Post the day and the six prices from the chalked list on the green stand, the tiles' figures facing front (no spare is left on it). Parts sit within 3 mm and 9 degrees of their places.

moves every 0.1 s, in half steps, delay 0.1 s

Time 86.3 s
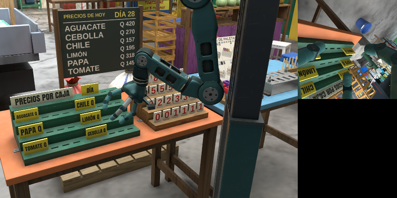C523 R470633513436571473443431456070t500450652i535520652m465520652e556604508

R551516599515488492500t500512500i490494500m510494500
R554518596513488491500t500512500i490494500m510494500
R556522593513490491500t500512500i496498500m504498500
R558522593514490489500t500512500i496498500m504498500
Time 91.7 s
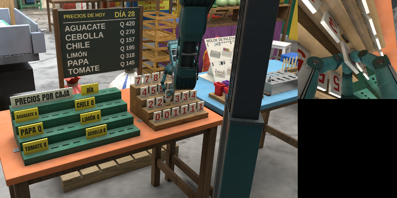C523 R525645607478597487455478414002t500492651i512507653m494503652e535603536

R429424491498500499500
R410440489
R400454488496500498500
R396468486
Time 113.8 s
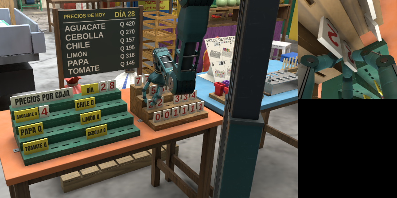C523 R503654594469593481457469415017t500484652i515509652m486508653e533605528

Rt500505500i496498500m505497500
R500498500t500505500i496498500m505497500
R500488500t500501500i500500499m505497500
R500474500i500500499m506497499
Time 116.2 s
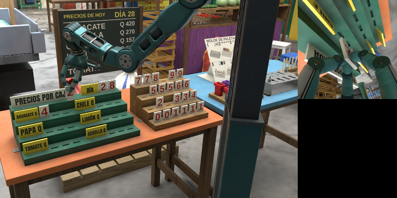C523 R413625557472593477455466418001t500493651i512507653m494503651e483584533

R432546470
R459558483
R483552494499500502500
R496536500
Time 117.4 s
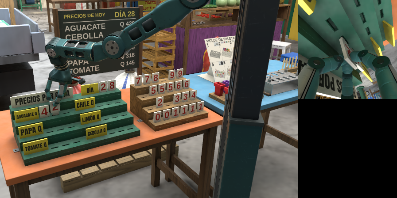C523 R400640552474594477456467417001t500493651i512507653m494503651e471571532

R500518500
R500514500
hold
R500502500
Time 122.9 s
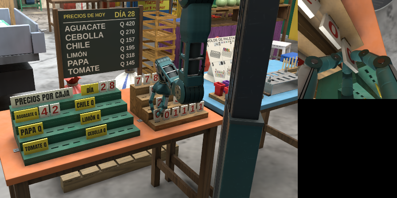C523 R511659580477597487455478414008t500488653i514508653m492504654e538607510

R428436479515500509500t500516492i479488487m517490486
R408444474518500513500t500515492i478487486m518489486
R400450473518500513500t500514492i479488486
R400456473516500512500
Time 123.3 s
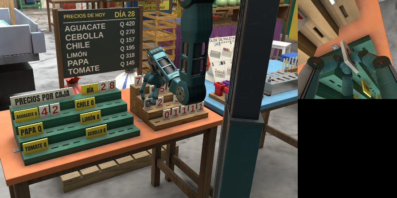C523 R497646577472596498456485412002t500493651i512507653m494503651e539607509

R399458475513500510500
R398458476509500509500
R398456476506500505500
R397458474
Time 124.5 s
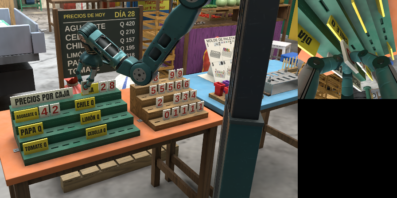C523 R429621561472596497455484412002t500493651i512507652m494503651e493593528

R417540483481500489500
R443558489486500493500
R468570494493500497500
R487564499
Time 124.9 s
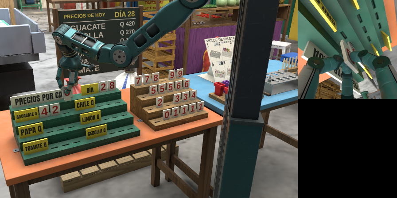C523 R411629557480597483453475415002t500493651i512507652m494503651e477578532

R498546499499500502500
R502524501
R502510501
hold
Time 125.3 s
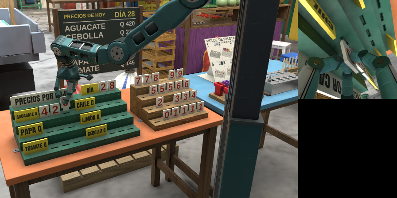C523 R410639557481596481453474416002t500493651i512507652m494503651e475577532

hold
R500508500499500502500
R498518499
R498522499
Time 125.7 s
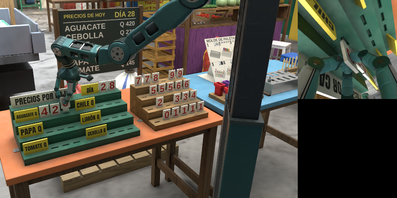C523 R410640557480596481453474416002t500493651i512507652m494503651e476577532

R500520500
R500518500
R500516500
hold
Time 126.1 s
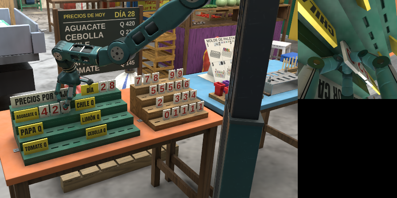C523 R410644557480596481453473416002t500493651i512507652m494503651e475577533

hold
hold
R500500500t500507495i486492491m510494492
Rt500495499i498499497m497502498
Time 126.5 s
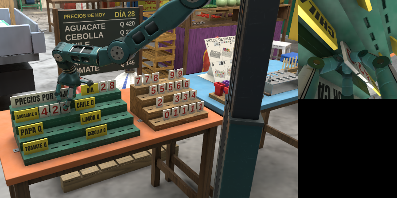C523 R410645557479596481453473416002t500493651i512507652m494503651e475576533

R500496500t500486501i506503500m488507501
R500486500t500485502i507504500m486508502
R502474501t500489502i507504501m487507502
R508460502t500497501i503502501m495503501
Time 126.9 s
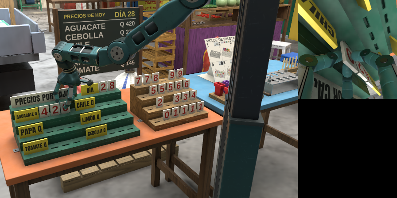C523 R410644557480596481453473416020t500481652i516509652m485509652e475577532

R519450507m499500500
R547454518
R575466529
R594484535
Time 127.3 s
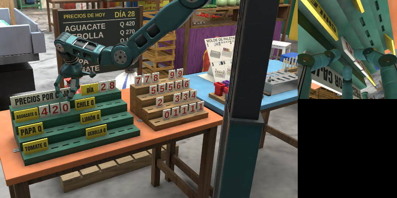C523 R414634559479596481453474416029t500478653i519511653m480511652e480581533

R601498539501500498500
R606508539502500496500
R604510538
R604510538502498496500
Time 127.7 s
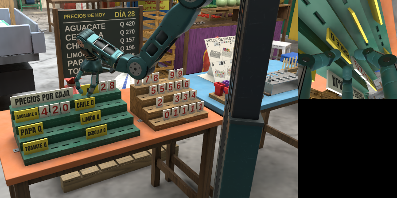C523 R436633567480596482453474416028t500478653i519511653m480511652e495592533

R601510539504498497500
R601510539504500495500
R604510538504500495500
R602510537504500495500
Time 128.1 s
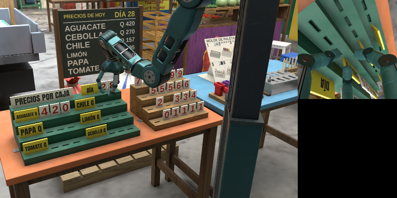C523 R458635575482597484453477415028t500478653i519511653m480511652e510599533

R602510537504500495500
R601510539504500495500
R602510537504500495500
R602510537504500495500
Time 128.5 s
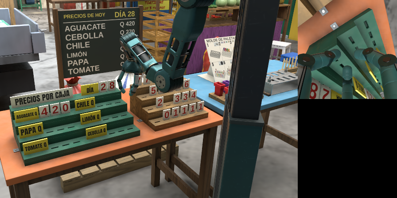C523 R481637583484598487452480414028t500478653i519511653m480511652e522603530

R602510537504500495500
R602510537504498495500
R602510537506498496500
R601510539506500496500
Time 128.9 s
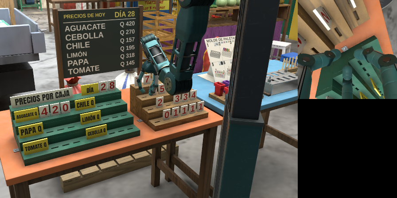C523 R503639591487598489452484414028t500478653i519511653m480511652e530605527

R604510538
R602508537504500497500
R603510540504500495500
R601512539504500495500
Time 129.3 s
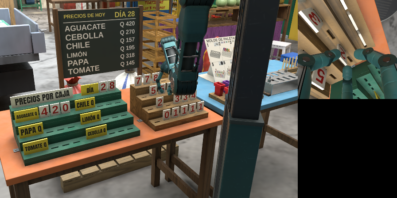C523 R526641599488599492452487413028t500478653i519511653m480511652e535605527

R601514539
R600518536504500497500
R600524536
R592540534
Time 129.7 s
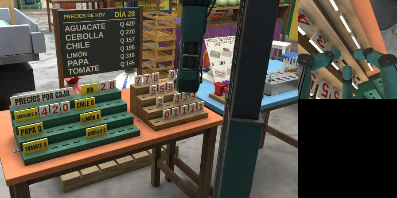C523 R548644607490599494452489413028t500478653i519511653m480511652e539604532

R582552532
R559562521
R532564511
R509554504
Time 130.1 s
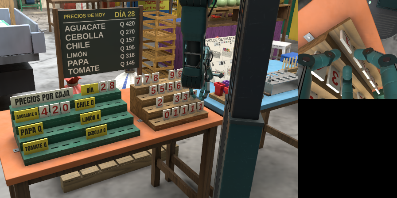C523 R566655613490599494452490413028t500478653i519511653m480511652e545602538

R500536500
R498516499
R498504499501500498500
hold
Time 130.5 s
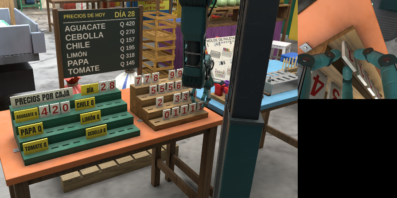C523 R567663614490599494452490413028t500478653i519511653m480511652e545602539

hold
R499506502t500506500i495497500m504498500
R499510502503500499500
R499508502t500506499i495497499m504498500
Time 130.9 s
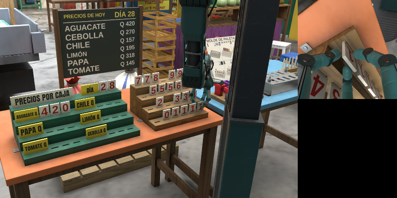C523 R567664614491599494452491413026t500479653i518511653m481511652e545602538

R498506499500500500500t500506500i495497500m504498500
Rt500505500i495497500m504498500
Rt500505500i495497500m504498500
Rt500501500i499499499m504497500
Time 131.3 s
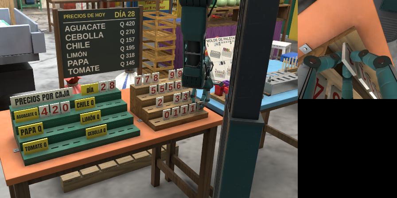C523 R567665614491599495452491413012t500487653i512507653m486508652e545602538

R500498500m505497500
R500488500m505497500
R500474500m505497499
R499452497t500502499i498499499m502499499
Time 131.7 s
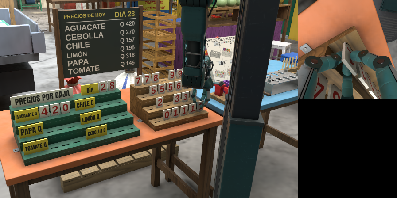C523 R567664614491600495452492413009t500488653i513507653m490506653e545602538

R493430497t500508496i490494495m509495494
R475414493t500513493i483490490m515491489
R455410488t500515492i478488486m519489486
R434422480
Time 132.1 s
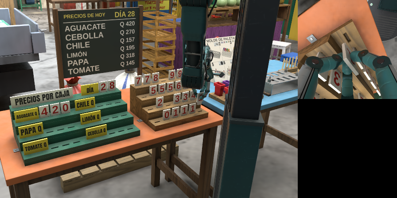C523 R565650613491600496452492413003t500492651i512507653m494504651e544603538

R415438473
R402458469497500501500
R395474468496500500500
R394486468
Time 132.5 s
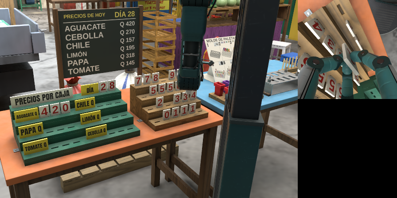C523 R547636608492600496452492413002t500493651i512507652m494503651e539604535

R394494468
R394496468497500501500
R391494469496500500500
R392496467
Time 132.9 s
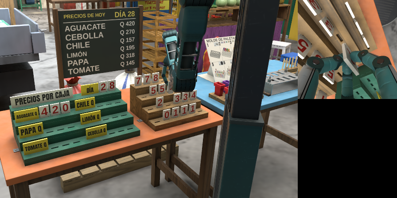C523 R525634601492600494452491413002t500493651i512507652m494503651e533604532

R394496468496502500500
R394496468
R394496468497500501500
R394496468
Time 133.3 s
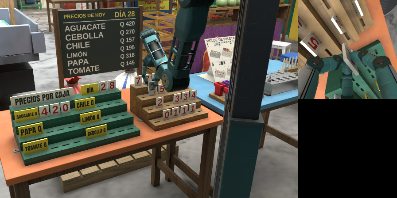C523 R501633595493599492451490413002t500493651i512507652m494503651e526603533

R394494468497500501500
R395494470496500500500
R393494469
R394494468
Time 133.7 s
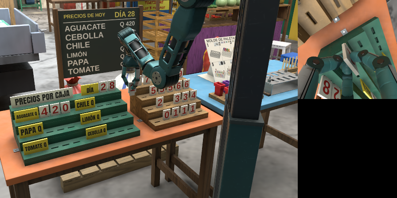C523 R478632588493599490451488414002t500493651i512507652m494503651e515600535

R395496468
R397498469
R405502471498500499500
R429518478
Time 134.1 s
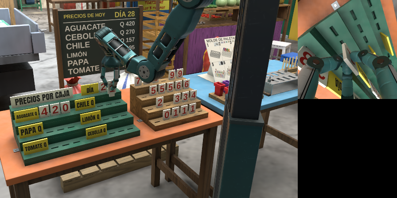C523 R455631581494599490451488414002t500493651i512507652m494503651e501595537

R456534486499500502500
R483536494
R496530498
R502516501
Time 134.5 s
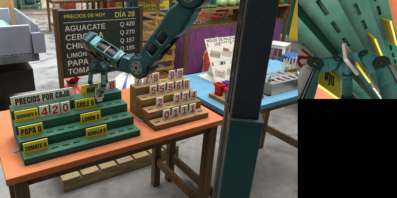C523 R444637578494599489451487414002t500493651i512507652m494503651e495591537

hold
R500500500
hold
R500502500
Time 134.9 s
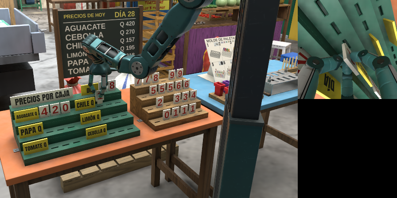C523 R444639578494599489451487414002t500493651i512507652m494503651e495592536

R500510500502500496500
R498520499501500494500
R498522499
R498522499
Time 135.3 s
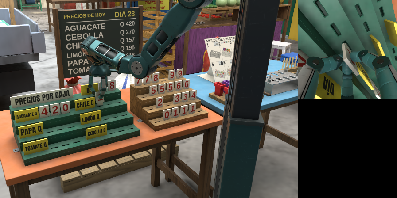C523 R444642578496599489451489414002t500493651i512507652m494503651e495591536

R500518500
R500514500
R500508500
hold
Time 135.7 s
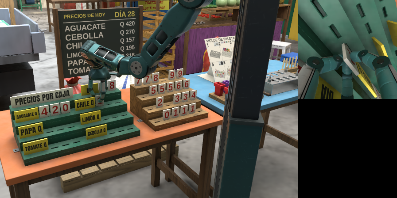C523 R444646578496599489451489414002t500493651i512507652m494503651e495591536

hold
Rt500510494i482489488m515492490
R500500500t500500498i491495494m504498496
R500498500t500489501i503502499m491505501
R500496500t500486502i507504500m487507502
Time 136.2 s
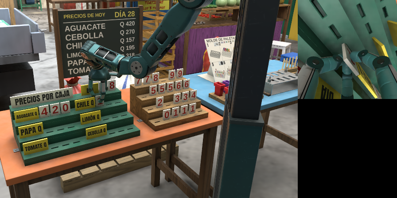C523 R444646578496599489451489414003t500492650i512507652m494504651e495591536

R500488500t500486503i507504501m486508503
R502476501t500493501m492505501
R505462503t500499500i502501500m497501500
R510456507
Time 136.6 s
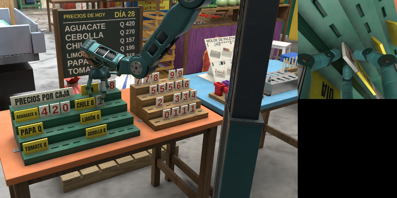C523 R444643578496599489451489414028t500477653i519511653m481511653e495591536

R529466518
R550480530
R571490542499500502500
R584492553500500504500
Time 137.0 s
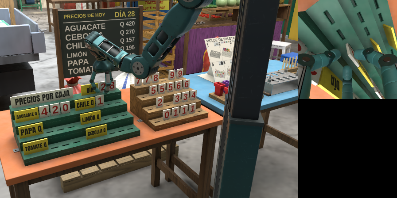C523 R450636581496599489451489414028t500478652i519511652m480511652e498593538

R591494556499500506500
R592494554498500508500
R592496554498500508500
R591494556500500509500
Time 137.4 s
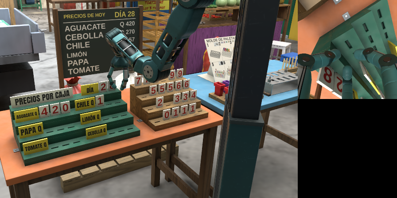C523 R469634593491599488451485414028t500478652i519511652m480511652e509597540

R591494556500500509500
R591494556498500508500
R591494556498500508500
R591494556500500509500
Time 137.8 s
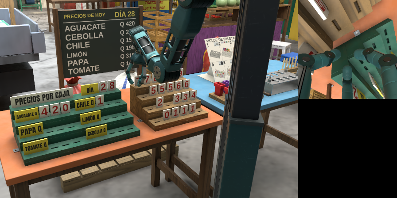C523 R489633605484598487453481414028t500478652i519511652m480511652e519599544

R591494556501500507500
R588496552500500504500
R574506544
R556520535499500502500
